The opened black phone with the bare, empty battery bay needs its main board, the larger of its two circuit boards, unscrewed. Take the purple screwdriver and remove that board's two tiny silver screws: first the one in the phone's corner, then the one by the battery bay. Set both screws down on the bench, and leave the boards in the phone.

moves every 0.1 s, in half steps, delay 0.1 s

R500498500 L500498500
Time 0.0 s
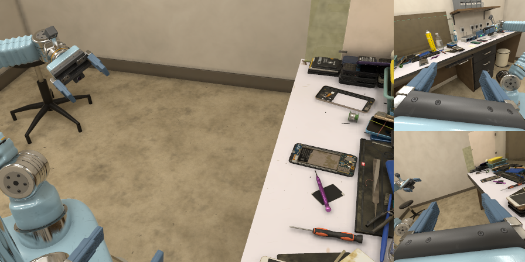C538 R471635353536509593592512463094e378645330 L429635471564510423425533442094e316640494

R500492500 L500492500
R499478502e500482500 L500478500e500482500
R499460502e500464500 L499462502e500464500
R500452500e500454500 L499452502e500454500
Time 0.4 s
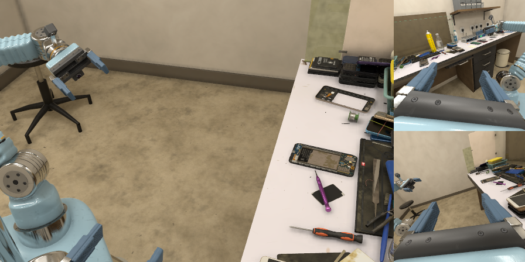C538 R471632353536509593592512463094e378644330 L429632471564510424425533442094e316639494

R500454500e500456500 L500454500e500456500
R499464502e498462499 L500464500e500462500
Re498478499 Le500478500
R500494500
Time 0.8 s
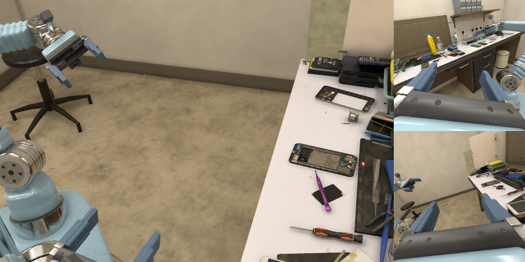C538 R471624353536509593592512463094e378635330 L429624471564510423425533442094e316630494

hold
hold
hold
R508502509497500501500
R518506521494498500460
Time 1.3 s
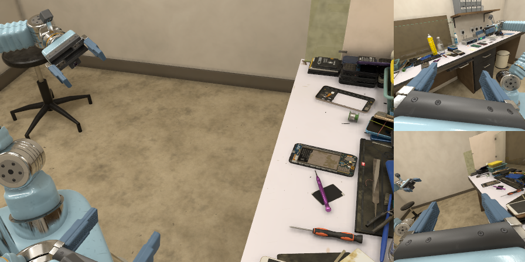C538 R471624353536509593592512463094e378634330 L429624471564510424425533442094e316629494

R535514539489498501460
R549522554485498501460
R565530570480496504464
R573534579478494503500
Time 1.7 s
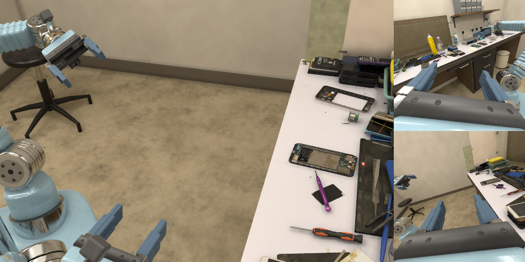C538 R478627360535516593593510464057e383631331 L429624471564510424425533442094e316629494

R578536583478494503500
R578536583476496503500
R578534581475496504500
R578534583475496504500
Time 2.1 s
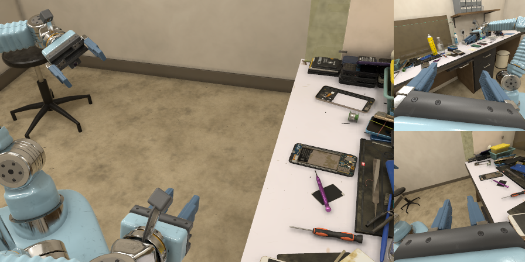C538 R493635377530531590594506467036e396624335 L429624471564510424425533442094e316629494

R576534580478494503500
R576534580478494503500
R576534580476494503500
R578534583476494503500
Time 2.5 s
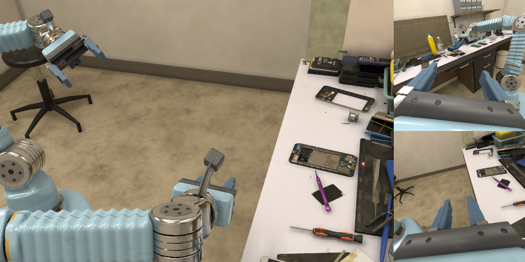C538 R508643394525547585595504470036e414618343 L429624471564510424425533442094e316629494

R578534581478494503500
R578534581478494503500
R576532580478494503500
R576532580478494503500
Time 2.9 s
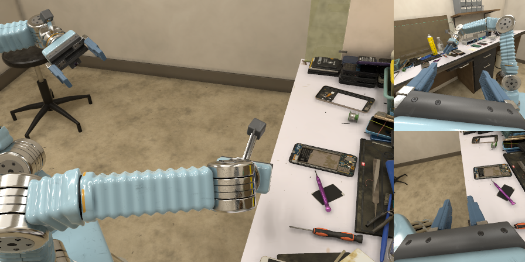C538 R524651411519561577597501475036e434616355 L429624471564510424425533442094e316629494

R577532578478494503500
R577534572478494503500
R574532556482496503500
R572534537487496502500
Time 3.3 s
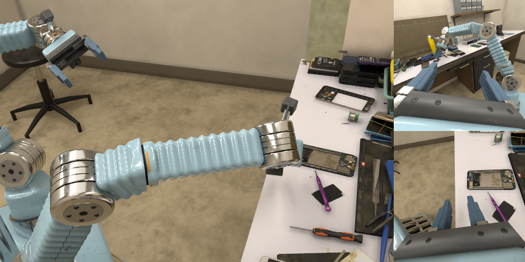C538 R540658427513573567598500480036e454621372 L429624471564510424425533442094e316629494

R570534513
R567534495498500499500
R559532486
R549528485
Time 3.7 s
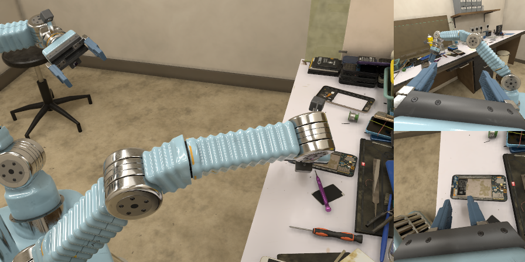C538 R555666432511578562598500482036e470632382 L429624471564510424425533442094e316629494

R534518486
R522510491
hold
hold
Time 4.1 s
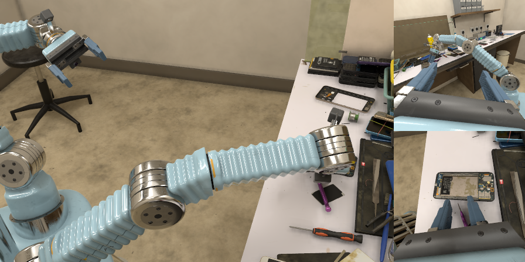C538 R563671429512578562598500482036e478640383 L429624471564510424425533442094e316629494

R498496499
hold
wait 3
R498494499
R498492499
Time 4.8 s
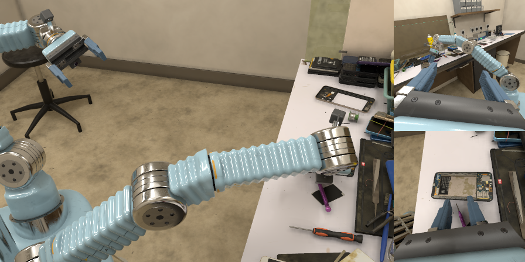C538 R563671429512578562598500481036e478641383 L429624471564510423425533442094e316629494

hold
hold
hold
R496504501500500500480
R491512503
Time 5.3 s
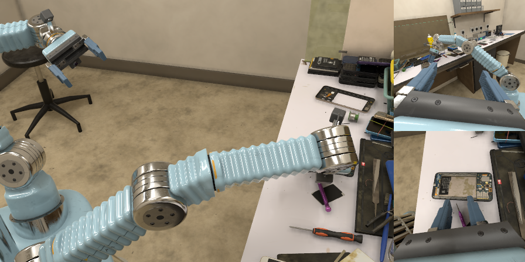C538 R563671429512578562598500481036e478641383 L429624471564510424425533442094e316629494

R490516505
R491514503
R493510502
hold
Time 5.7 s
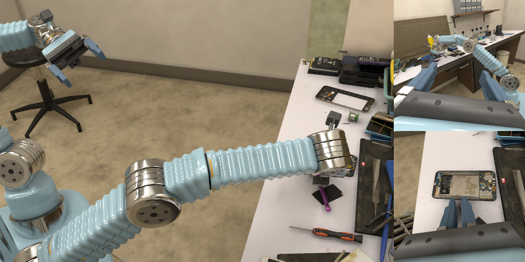C538 R562673430513577562598499481014e476638383 L429624471564510423425533442094e316629494

hold
R495512503
R495514503
R495518503
R497498501499500502500
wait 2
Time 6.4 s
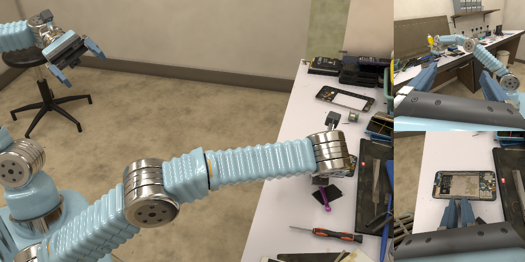C538 R562673430513577563598499481015e476638382 L429624471564510424425533442094e316629494

hold
hold
L498498499
R496498501497498501495
R495496503
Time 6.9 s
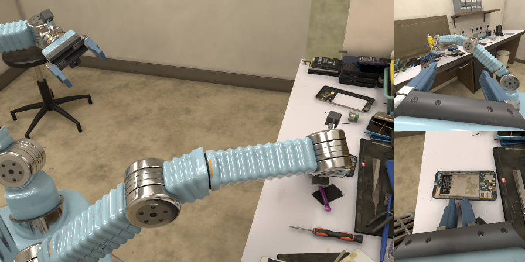C538 R562673430513577562598499481015e476638383 L429624471564510424425533442094e316629494

R497496501499498502500
hold
hold
R498496499
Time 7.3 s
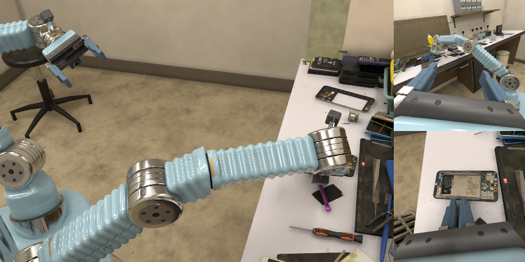C538 R561673430511578562598500482010e476639383 L429624471564510424425533442094e316629494

R498496499500500500503
hold
R498496499500500500495
hold
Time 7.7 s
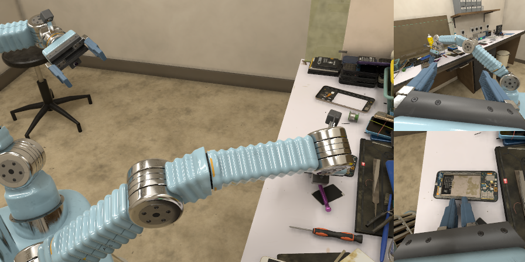C538 R561673430511578562598501482013e477639383 L429624471564510424425533442094e316629494

hold
hold
R498498499500500500493
hold
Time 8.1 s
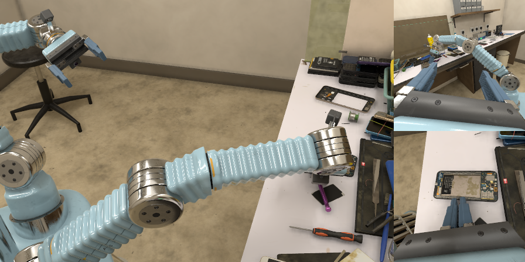C538 R561673430511578562598501482002e477639383 L429624471564510424425533442094e316629494

hold
hold
hold
hold
R496492501 L509496499505500497500
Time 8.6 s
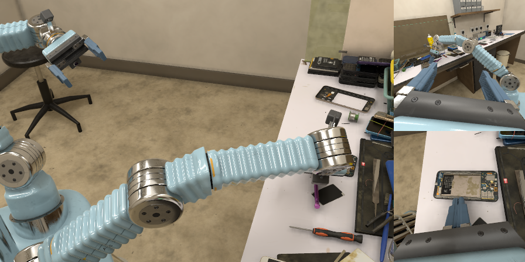C538 R561673430511578562598501482001e477639383 L429624471564510424425533442094e316629494

R493486502 L522496497509500492460
R489476503499496496500 L542494493517502487460
R484468505497492491500 L563494489527504482460
R477462505492482480500 L587492487536504474460
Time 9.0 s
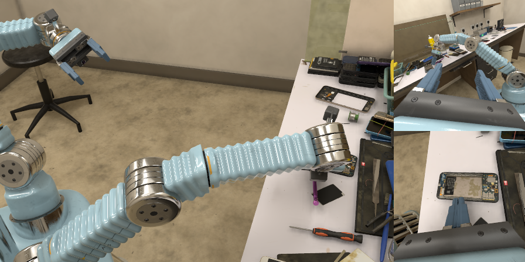C538 R560670431511578562599499484001e476638383 L436624471564513424427543446066e320627495

R473460506489470469500 L604490486542504470471
R468462508483458456500 L613488485547506467500
R468466508478448446500 L619488485549508466500
R468468508474440439500 L621488486550510464500
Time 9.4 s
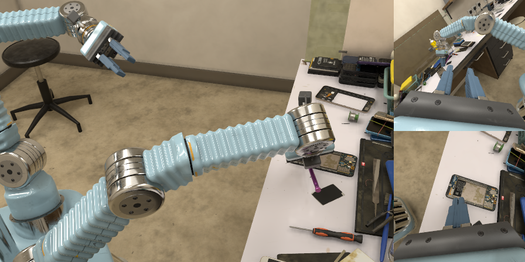C538 R554663432517580558596474508001e469631382 L457622468564523427437570468030e338619498

R468468506470434437500 L621488484550510464500
R466470508466432438500 L617488484549512468500
R466470508463434439500 L610488486546512469500
R466470508463432441500 L596490490540512473500
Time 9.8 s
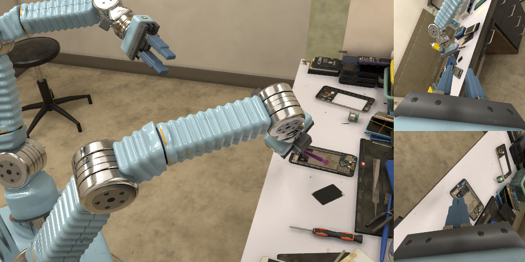C538 R548657434528581551561444556001e458623379 L482620465564534431454589501030e363614497

R468470508460432442500 L577492492532510479500
R468470508458434444500 L552492494522506484500
R466468508453434444500 L533494496514504490500
R466468506450434447500 L513494498
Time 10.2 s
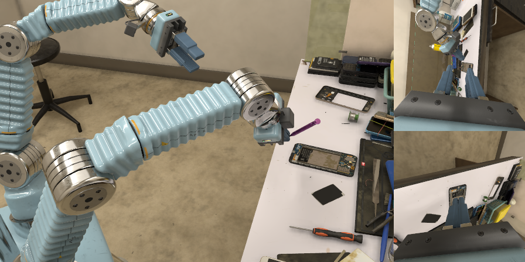C538 R542652435539581544503451587001e449618374 L497619464564540435467591523030e381614495

R468470508449434451500 L504498499503500499500
R466470508446434453500 L497496501
R466470508444434454500
R466468506441436457500
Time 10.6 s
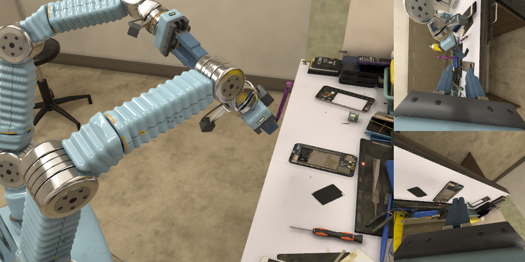C538 R535646437549579535449493586001e442616371 L498619464564541435468591525030e383615494

R468470508440436459500
R466470508439438463500
R466470508434438463500
R468468508436440466500
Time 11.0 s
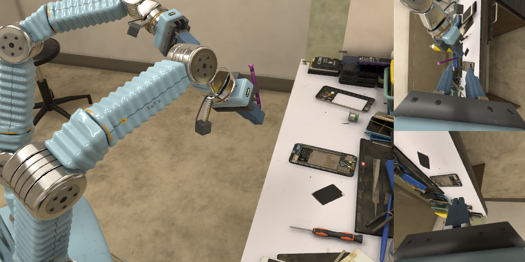C538 R529640438558577526423542547001e438614369 L498619464564541435468591525030e383615494

R468470506437442468500
R473474506444452473500
R477480505453460478500
R484484503466474487500
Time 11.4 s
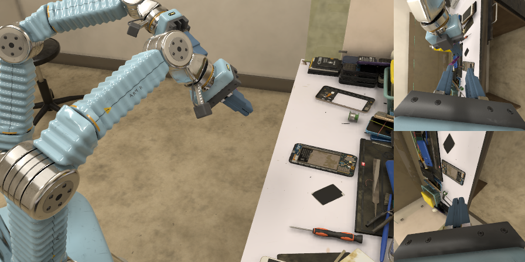C538 R523635440567572518427569493001e435614368 L498619464564541435468591525030e383615494

R489488501480484491500
R494492500491492497500
hold
hold
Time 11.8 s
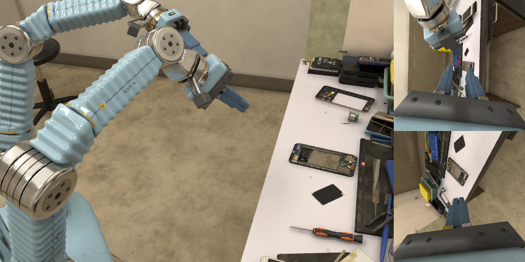C538 R521633440569571516433570476001e435613368 L498619464564541435468591525030e383615494

hold
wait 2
L496494499
hold
hold
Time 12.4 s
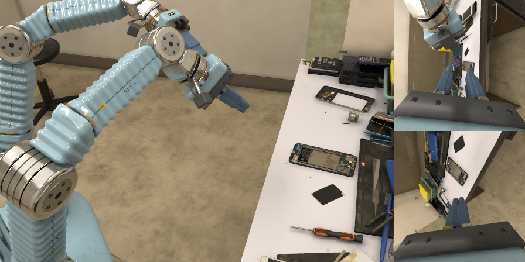C538 R521634440568571516433570477001e435613368 L498619464564541435467591525030e383615494

hold
L500496494503498499500
L504498489504496499490
L509502478506494502500
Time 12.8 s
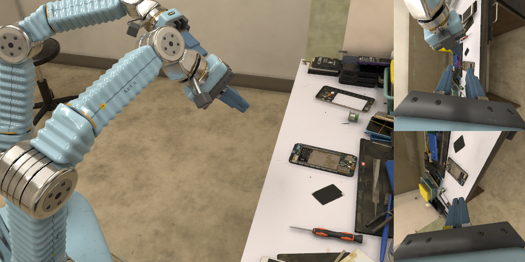C538 R521634440568571516433570477001e435613368 L498619463565541436468591526030e383615494

L518506470506494502500
L527512463506494502500
L534520461504496501500
L539524460
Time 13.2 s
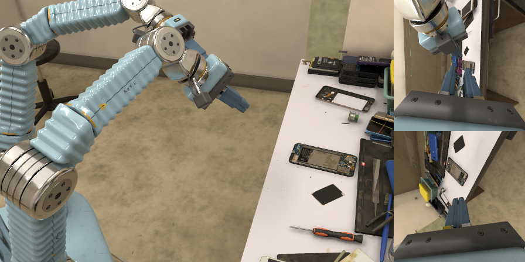C538 R521634440568571516433570477001e435613368 L503621457567545441465589528020e385614491

L540526461
L537524464
L534522467
L525516475
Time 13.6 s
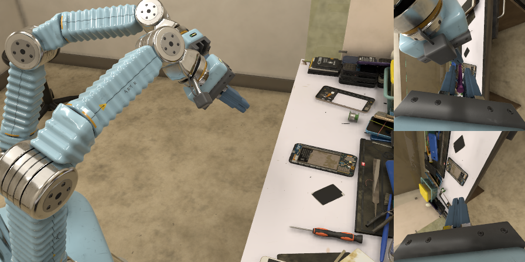C538 R521634440568571516433570477001e435613368 L511627449567545441465589528020e393616488

L516510484
L504502493
hold
R497498501 L498496499
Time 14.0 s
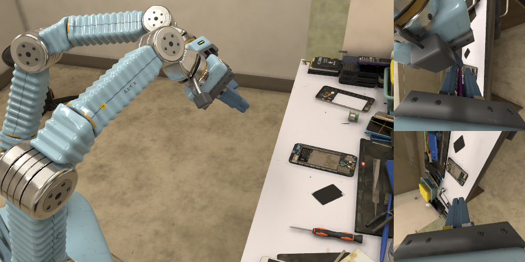C538 R521634440568571516433570477001e435613368 L515629446567545441465589528020e397617486

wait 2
L498498499
L501498498
L501500496
L501500496
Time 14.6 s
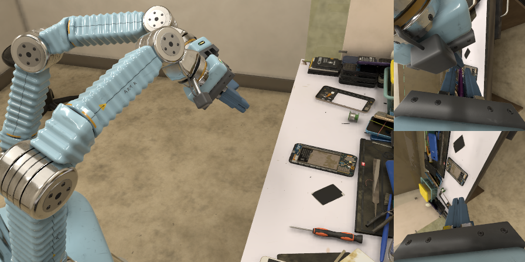C538 R521634440568571516433570477001e435613368 L515629446567545441465589528020e397617486

L501500496
L498496499
R497496501
hold
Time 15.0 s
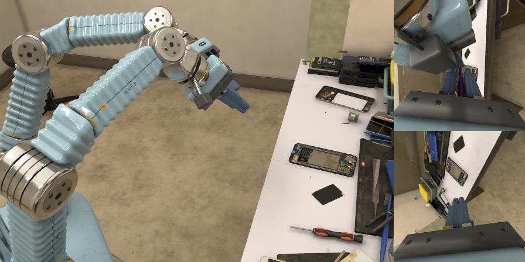C538 R521634440568571516433570477001e435613368 L515630446567545441465589528019e397617486

hold
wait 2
L498496499500500500480
hold
hold
